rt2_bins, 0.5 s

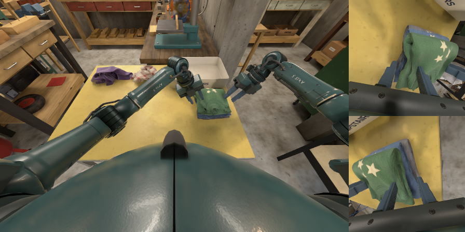R 521 -279 897, -2 45 -89, 2 -89 -45, 44. L 510 -110 897, 5 -47 -88, 9 -88 47, 44. Base. Head 0 54. Camera 102 0 1324, 58 0 -81, 0 -100 0

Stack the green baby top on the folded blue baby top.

0 129 107 156 128 128 128 146 124 155 160 128 127 128 146 128 128 128 128 128
